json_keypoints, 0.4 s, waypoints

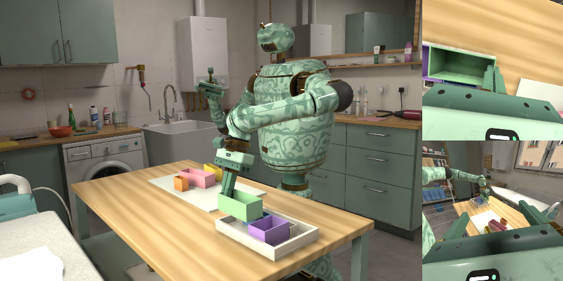R 374 -85 350, 30 95 -7, 92 -27 30, 110. L 521 541 99, 32 11 -94, 34 -94 0, 2. Base. Camera 796 1390 425, -27 -94 -19, -96 28 -5
{"right": {"points": [338.3, -199.4, 358.6, 314.9, -67.8, 330.8, 434.0, -102.7, 369.5]}, "left": {"points": [483.0, 527.7, 212.3, 525.0, 530.5, 99.5, 517.7, 551.2, 99.4]}, "base": [0.0, 0.0, 0.000]}

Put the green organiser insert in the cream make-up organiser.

{"right": {"points": [338.1, -199.5, 358.7, 314.7, -67.9, 330.9, 433.8, -102.8, 369.7]}, "left": {"points": [482.4, 528.5, 197.3, 524.3, 532.1, 84.5, 517.4, 551.4, 84.4]}, "base": [0.0, -0.1, 0.000]}
